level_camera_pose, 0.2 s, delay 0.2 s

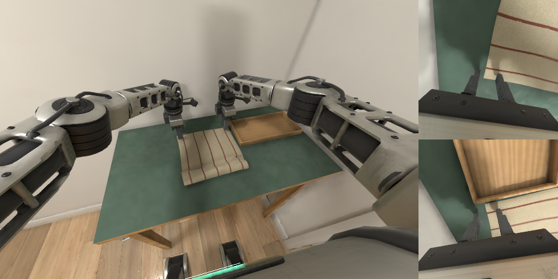R 72 449 500, 0 100 0, 26 -1 -96, 35. L -135 450 442, 0 100 -1, 27 -1 -96, 35. Base. Head -12 48. Camera 474, 0 74 67, 100 0 0
R518612375500600500526499404035 L466612360500600499527499404035 B500500500 E500500

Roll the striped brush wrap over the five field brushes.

R518615375501600500526500404035 L467616360500600500527500404035
